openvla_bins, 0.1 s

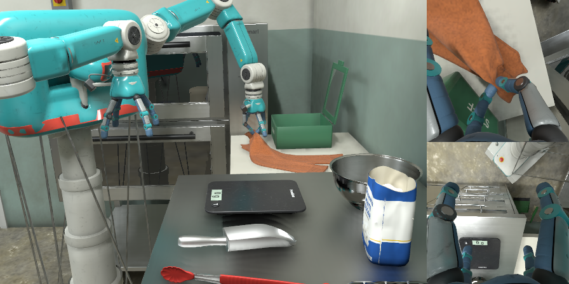R -197 -36 962, 4 95 29, 71 -23 66, 126, tips 0 -73 123, 72 0 123, 0 72 123, -72 0 123. L 149 -38 1462, 4 95 29, -96 12 -26, 1, tips 0 5 122, 98 0 106, 0 -10 123, -98 0 106. Base. Camera 460, -4 -96 -29

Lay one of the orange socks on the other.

128 128 128 128 128 128 255 128 128 128 128 128 128 128 128 128 128 128 128 128 136 132 128 128 128 0 128 128 128 128 128 128 128 128 128 128 128 128 128 128 128
